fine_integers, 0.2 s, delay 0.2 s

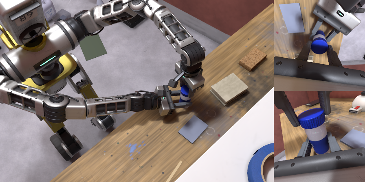R 550 332 45, 48 84 -24, 87 -50 0, 42. L 547 326 118, 0 1 -100, -98 20 0, 44. Camera 874 -131 1006, -43 30 -85, 65 75 -6
55009,33172,4548,-18025,-10427,-14080,4177,54680,32562,11765,-19834,24323,105,4361

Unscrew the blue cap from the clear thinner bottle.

55028,33202,4534,-18028,-10419,-14095,3188,54671,32544,11892,-28231,13785,114,3368
